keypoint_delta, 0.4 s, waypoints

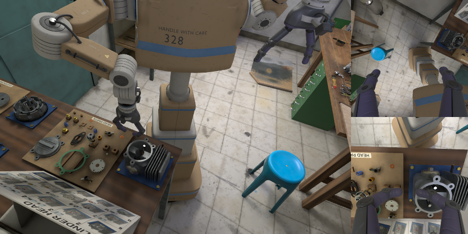R -112 684 512, -1 100 0, 93 1 -38, 26, tips 0 -22 130, 0 21 131. L 341 305 528, 0 100 0, -100 0 -9, 126, tips 0 75 146, 0 -74 147. Base. Camera 790, 8 74 67, 99 -10 0

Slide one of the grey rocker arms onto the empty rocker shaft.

R415522549523501518478501481t500500500i500500500 L499500500501501500501500500
